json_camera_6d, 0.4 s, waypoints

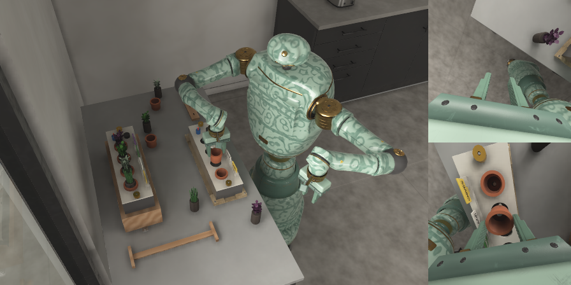R 9 42 1728, -1 69 73, -94 24 -23, 56. L 359 200 1463, 1 69 72, -60 -57 55, 38. Base. Camera 1438, 0 -69 -72
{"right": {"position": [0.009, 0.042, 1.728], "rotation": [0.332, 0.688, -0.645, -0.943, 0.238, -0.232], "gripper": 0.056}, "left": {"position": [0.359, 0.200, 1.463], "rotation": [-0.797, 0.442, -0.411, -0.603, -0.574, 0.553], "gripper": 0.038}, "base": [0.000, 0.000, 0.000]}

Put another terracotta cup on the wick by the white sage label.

{"right": {"position": [0.007, 0.060, 1.748], "rotation": [0.334, 0.687, -0.645, -0.943, 0.242, -0.231], "gripper": 0.046}, "left": {"position": [0.359, 0.199, 1.463], "rotation": [-0.800, 0.441, -0.407, -0.600, -0.575, 0.556], "gripper": 0.037}, "base": [0.000, 0.000, 0.000]}
